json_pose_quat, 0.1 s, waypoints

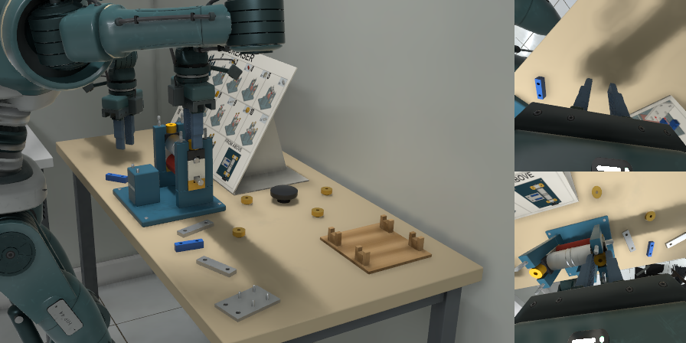R 306 -140 149, 0 -1 -100, 0 -100 1, 21. L 275 206 49, -1 0 -100, 77 64 -1, 30. Base. Camera -207 -1340 576, 45 82 -35, 88 -48 1
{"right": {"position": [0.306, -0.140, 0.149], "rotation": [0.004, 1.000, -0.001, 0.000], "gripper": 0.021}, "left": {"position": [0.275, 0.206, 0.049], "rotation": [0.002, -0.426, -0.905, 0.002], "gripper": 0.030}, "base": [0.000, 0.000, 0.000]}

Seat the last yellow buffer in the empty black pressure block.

{"right": {"rotation": [0.000, 1.000, -0.002, 0.004], "gripper": 0.030}, "left": {"position": [0.276, 0.206, 0.049]}, "base": [0.001, 0.001, 0.000]}
